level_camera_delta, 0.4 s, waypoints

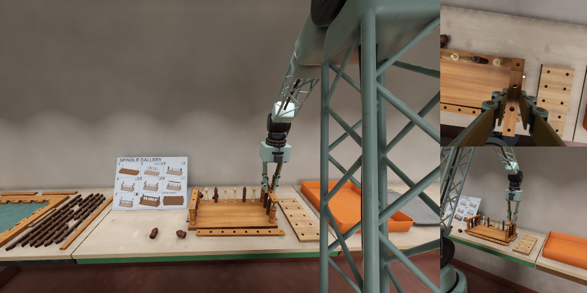R 257 461 645, 0 100 0, 100 0 3, 27. Base. Head -21 20. Camera 1482, 0 34 94, 100 0 0

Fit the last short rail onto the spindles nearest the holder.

R500510500500500500473 B500500500
